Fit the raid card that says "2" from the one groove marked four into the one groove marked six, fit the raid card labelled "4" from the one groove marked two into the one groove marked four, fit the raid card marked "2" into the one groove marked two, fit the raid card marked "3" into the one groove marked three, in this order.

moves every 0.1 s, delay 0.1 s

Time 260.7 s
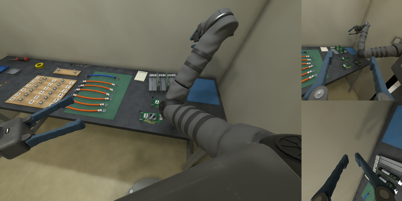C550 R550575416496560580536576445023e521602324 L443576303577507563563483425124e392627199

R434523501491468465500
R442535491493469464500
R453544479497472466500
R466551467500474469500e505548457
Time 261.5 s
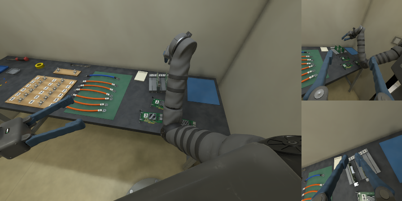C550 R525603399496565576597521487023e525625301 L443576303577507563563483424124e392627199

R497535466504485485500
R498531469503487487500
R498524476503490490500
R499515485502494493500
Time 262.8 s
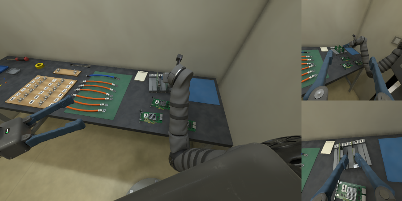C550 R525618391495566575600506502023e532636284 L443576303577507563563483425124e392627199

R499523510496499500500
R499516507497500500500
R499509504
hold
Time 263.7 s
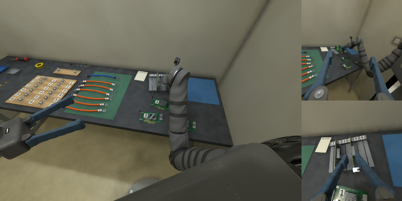C550 R524626394494570572600506503014e533635285 L443576303577507563563483425124e392627199

hold
hold
hold
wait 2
R501493500
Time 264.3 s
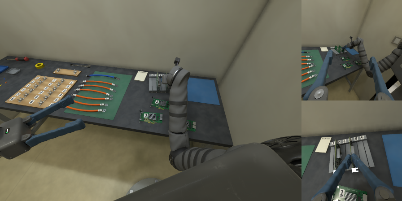C550 R524626394494570572600506503000e533635285 L443576303577507563563483425124e392627199

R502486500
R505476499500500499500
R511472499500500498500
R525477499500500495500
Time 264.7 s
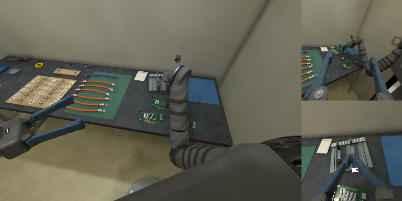C550 R527619394495570572600504503000e534634289 L443576303577507563563483425124e392627199

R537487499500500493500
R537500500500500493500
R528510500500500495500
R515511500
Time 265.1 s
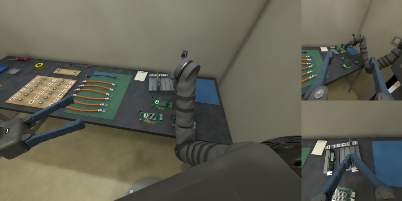C550 R537619394500570572600498503000e540635291 L443576303577507563563483425124e392627199

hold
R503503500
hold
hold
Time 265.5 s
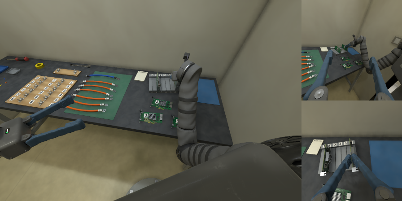C550 R538620394500570572600497503000e541635290 L443576303577507563563483425124e392627199

R501500500503500499500
R501500500506500499500
R500500500508500499500
R500500500508500499500
hold
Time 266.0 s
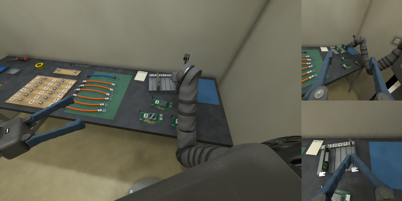C550 R538620394501565576600496502000e540637285 L443576303577507563563483424124e392627199

hold
hold
hold
hold
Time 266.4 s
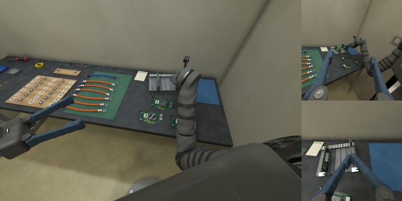C550 R538620394501563578600495502000e540637284 L443576303577507563563483425124e392627199

R500503500
R500506500
R500509501
R500511501
R500513501
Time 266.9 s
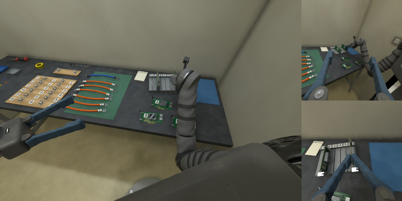C550 R538622394501563578600495502000e539638282 L443576303577507563563483425124e392627199

R500513500
R500510500
hold
hold
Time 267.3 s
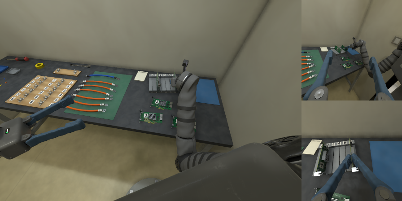C550 R538626394501563578600495502000e539639280 L443576303577507563563483425124e392627199

hold
hold
R500501500500500500525
hold
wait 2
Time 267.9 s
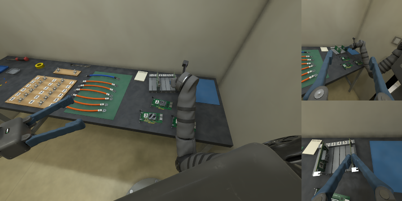C550 R538626394501562578600495502016e539639279 L443576303577507563563483425124e392627199

hold
hold
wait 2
R500490496502500500500
R499480491504500500500
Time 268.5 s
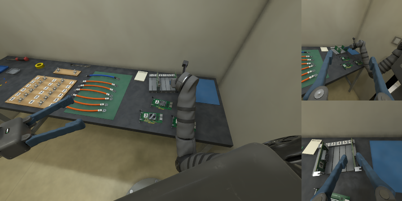C550 R538625394501562578600495502031e539639279 L443576303577507563563483425124e392627199

R494467485506500501500
R485461481506499502500
R466468484503500504500
R449480490499500505500e485493511
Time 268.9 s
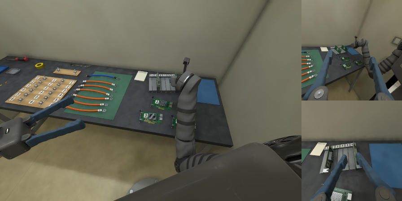C550 R534615389500557582600497502031e537638279 L443576303577507563563483424124e392627199

R436491496496500506500e483491516
R436497499494500506500e493491522
R448504502494500505500e495493518
R464510504494500504500
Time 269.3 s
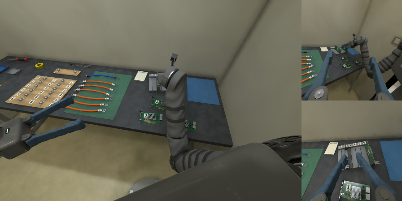C550 R515613388497561579600503502031e533636284 L443576303577507563563483425124e392627199

R481510504
hold
hold
hold
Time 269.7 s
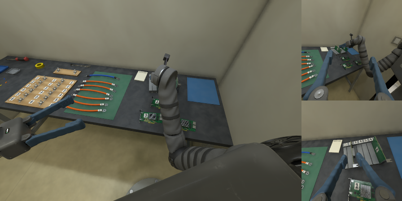C550 R510615389495564577600505502031e532635285 L443576303577507563563483425124e392627199

R499500500500499500500
R500500500
hold
R500501501
R500507504499500500500
R499513507497500500500
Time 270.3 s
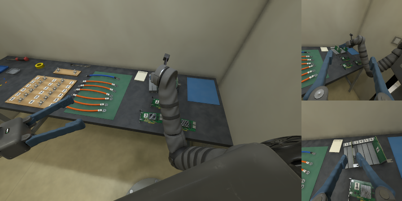C550 R510615389495564577600505503031e532635285 L443576303577507563563483425124e392627199

R499519509496500500500
R499522511496500500500
R499522511496500500500
R499520510496500500500
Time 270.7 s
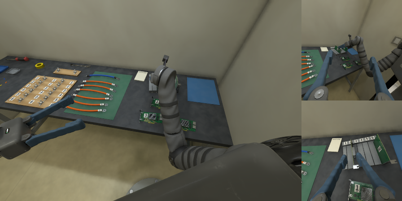C550 R510621392495567574600505502031e532635286 L443576303577507563563483425124e392627199

hold
R500508503
R500503501
hold
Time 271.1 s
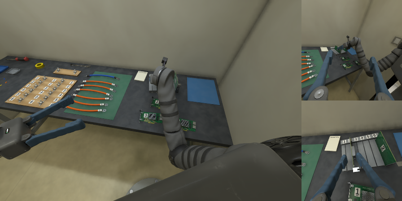C550 R509625394495569572600505502031e532635287 L443576303577507563563483425124e392627199

hold
hold
R500500500500500500469
hold
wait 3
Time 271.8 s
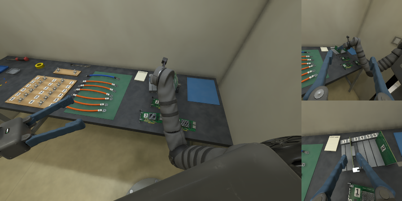C550 R509626394495569572600505502018e532635287 L443576303577507563563483425124e392627199

hold
hold
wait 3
R500493499
R501485499
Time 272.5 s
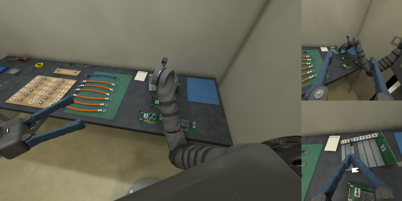C550 R509625394495569572600505502000e532635287 L443576303577507563563483425124e392627199

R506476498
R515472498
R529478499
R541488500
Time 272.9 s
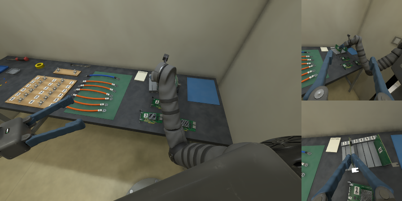C550 R512619393495569572600505502000e533633291 L443576303577507563563483424124e392627199

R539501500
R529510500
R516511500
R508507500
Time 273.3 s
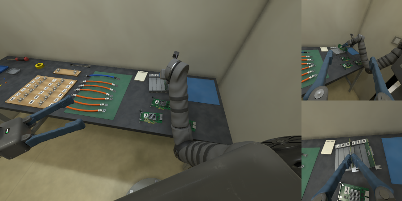C550 R523619393494570572600506502000e539635291 L443576303577507563563483425124e392627199

hold
hold
hold
R500500500503500500500
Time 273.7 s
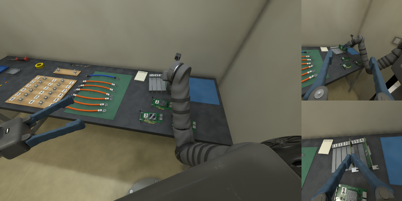C550 R524620393495569572600505502000e539635290 L443576303577507563563483425124e392627199

R500500500505500499500
R500500500507500499500
R500499500508500499500
hold
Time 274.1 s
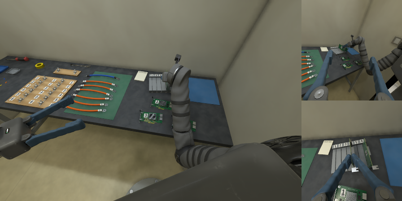C550 R524620393495565576600504502000e539636286 L443576303577507563563483424124e392627199

hold
hold
hold
hold
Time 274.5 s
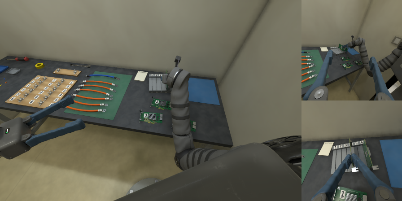C550 R524620393496563578600504502000e539637284 L443576303577507563563483425124e392627199

R500504500
R500507501
R500510501
R500511501
R500513501
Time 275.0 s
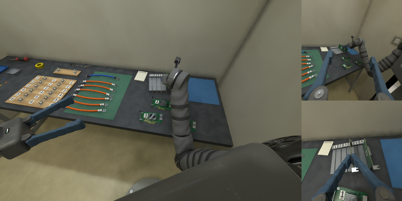C550 R524622394496563578600504502000e539638283 L443576303577507563563483425124e392627199

R500513501
R500510500
hold
hold
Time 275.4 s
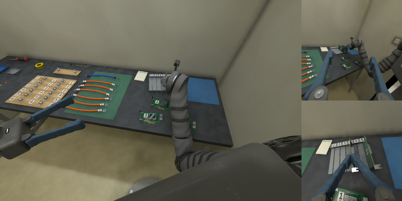C550 R524625394495563578600504503000e539638280 L443576303577507563563483425124e392627199

hold
hold
R500502500499500500517
hold
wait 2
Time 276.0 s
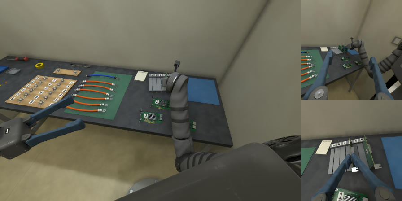C550 R524626394495563578600504502006e539638280 L443576303577507563563483425124e392627199

hold
hold
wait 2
R501491496502500500508
R502482492504500500500
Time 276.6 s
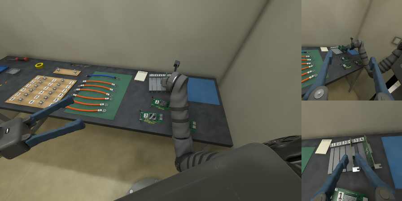C550 R524626394496563578600504502023e539638280 L443576303577507563563483425124e392627199

R505469486506500500500
R510463482506500499500
R525468485502500496500
R537480490497500494500
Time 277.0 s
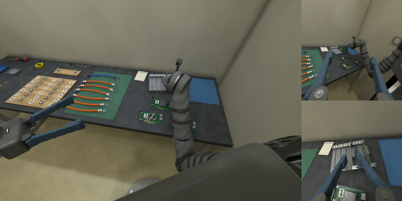C550 R527617389496559581600504503031e541639280 L443576303577507563563483424124e392627199

R537495499494500494500
R527506504493500495500
R515509504
hold
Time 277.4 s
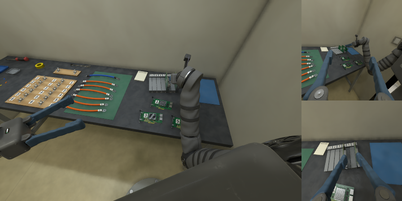C550 R537615389499563578600497503031e548638286 L443576303577507563563483425124e392627199

hold
hold
hold
R501506503498500500500
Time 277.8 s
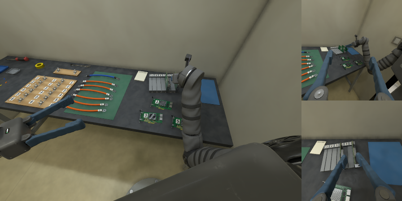C550 R538616389500564577600497503031e548638286 L443576303577507563563483425124e392627199

R501513506497500500500
R501519509496500500500
R500522511496500500500
R500522510496500500500
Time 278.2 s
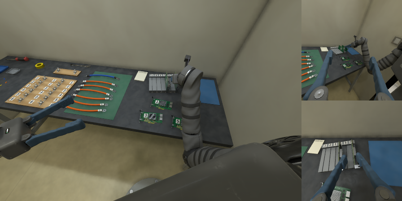C550 R538622392500567574600497503031e548638286 L443576303577507563563483425124e392627199

R501520509496500500500
R501514506
hold
hold
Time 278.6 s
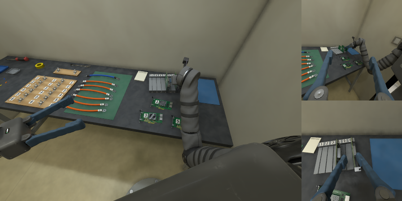C550 R538626394500569572600497503031e547638287 L443576303577507563563483425124e392627199

hold
hold
R500500500500501500469
hold
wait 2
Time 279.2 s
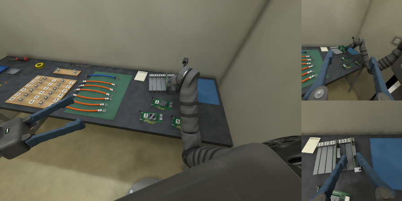C550 R538626394501569572600497502024e547638287 L443576303577507563563483425124e392627199

hold
hold
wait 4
R499494500
R499486499
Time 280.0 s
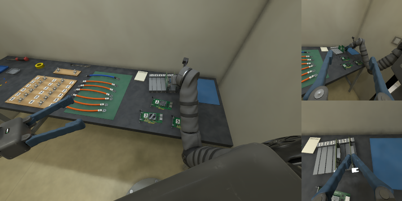C550 R538626394501569572600497502000e547637287 L443576303577507563563483425124e392627199

R499475496502500500500
R500466492505500501500
R501456487509500501500
R500449482512499502500
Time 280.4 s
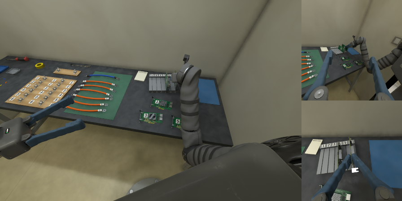C550 R538618393500567574600497502000e548636290 L443576303577507563563483424124e392627199

R493446480513499503500
R483449481512500503500
R466463488508500503500
R449479497503500504500
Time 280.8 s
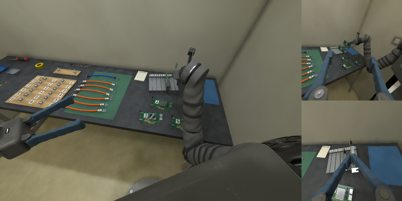C550 R534601386498556583600500502000e546636291 L443576303577507563563483424124e392627199

R439492504499500504500
R437503508497500504500
R447518510494499503500
R461533512492499502500
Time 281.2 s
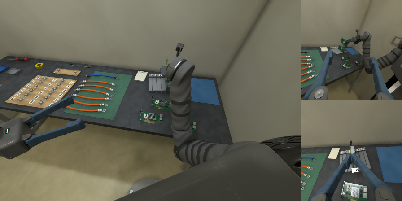C550 R517600387496558582600504502000e534633292 L443576303577507563563483425124e392627199

R477544513490499501500
R488550512490499501500
R496545510491499500500
R499536508493499500500e506503497
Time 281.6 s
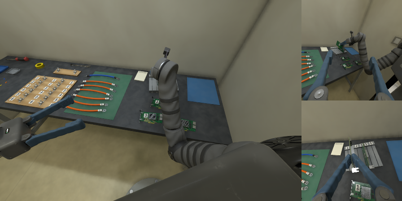C550 R509615392495567574600505502000e532633290 L443576303577507563563483425124e392627199

R500522505e505502499
Re504501500
hold
hold
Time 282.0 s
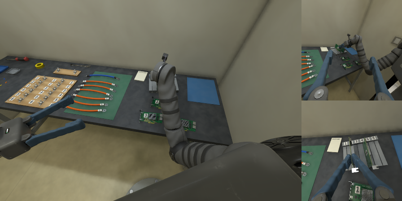C550 R509620393495569572600505503000e533633290 L443576303577507563563483425124e392627199

R500501500
hold
hold
R500503500
R500506501
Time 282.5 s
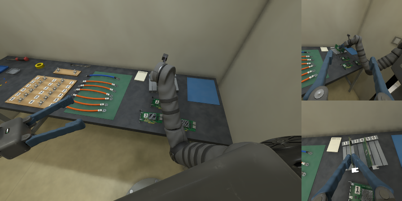C550 R509621393495569572600505503000e533634290 L443576303577507563563483425124e392627199

R500509501
R500511501
R500513501
R500513501
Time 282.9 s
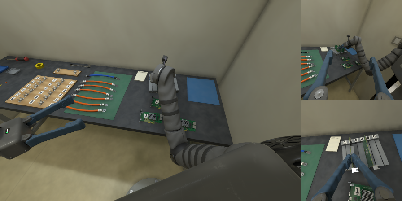C550 R509624393495569572600505503000e533634288 L443576303577507563563483425124e392627199

R500510500
hold
hold
hold
